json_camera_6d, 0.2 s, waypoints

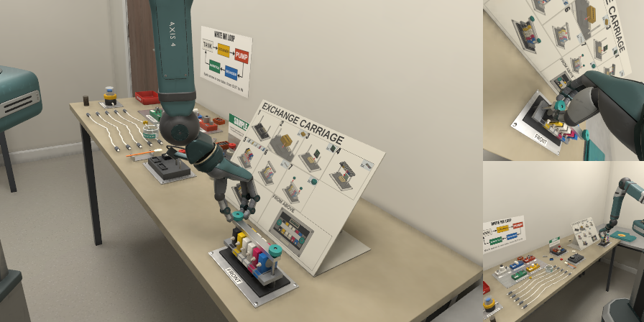R -10 116 802, 8 98 19, 86 -16 48, 19, tips 15 29 123, 24 62 125, 6 63 125. Base. Camera 541, 7 -90 -42
{"arm": {"position": [-0.010, 0.116, 0.802], "rotation": [-0.498, -0.121, 0.859, 0.863, -0.164, 0.477], "gripper": 0.019, "thumb": [0.015, 0.029, 0.123], "index": [0.024, 0.062, 0.125], "middle": [0.006, 0.063, 0.125]}, "base": [0.000, 0.000, 0.000]}

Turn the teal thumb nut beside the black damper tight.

{"arm": {"position": [-0.008, 0.115, 0.800], "rotation": [-0.219, -0.365, 0.905, 0.974, -0.036, 0.222], "gripper": 0.001, "thumb": [0.021, 0.069, 0.103], "index": [0.021, 0.043, 0.117], "middle": [0.005, 0.042, 0.114]}, "base": [0.000, 0.000, -0.001]}
